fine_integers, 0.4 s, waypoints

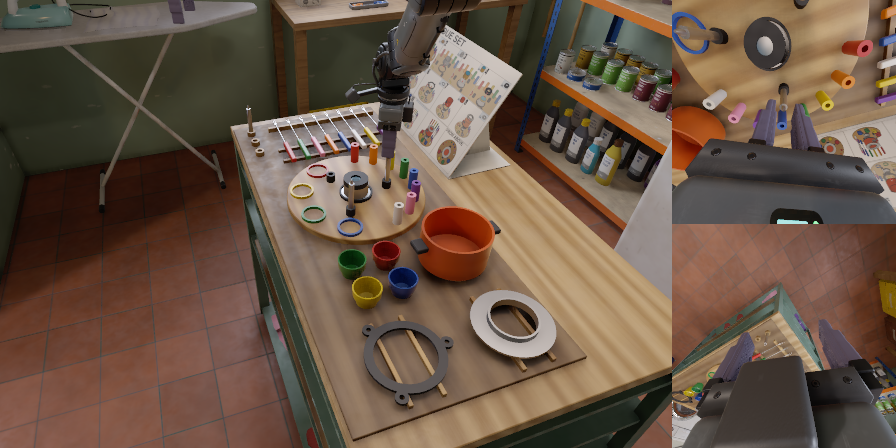R 554 -106 318, 0 0 -100, 0 -100 0, 94. L 12 252 136, 0 0 -100, -14 -99 0, 24. Base. Camera 95 1215 735, 3 -76 -65, -100 -4 0
55422,-10599,31762,-31412,1,0,9400,1198,25231,13611,31335,-2164,-78,2425,0,0,0

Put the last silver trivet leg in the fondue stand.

55425,-10605,31770,-31415,10,1,9400,13841,16770,14318,30493,-7587,-13,3025,6,6,-1
